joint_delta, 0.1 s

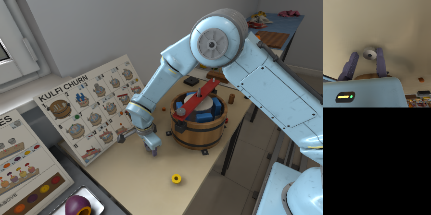R joints -6 48 5 97 -16 42 108, 597 93 15, 0 1 -100, 97 -25 -1, 45. Torso joints 473. Base. Camera 243 393 564, 52 -59 -62, -78 -62 -6

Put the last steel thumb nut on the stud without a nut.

R500500500500500501500460 B500500500
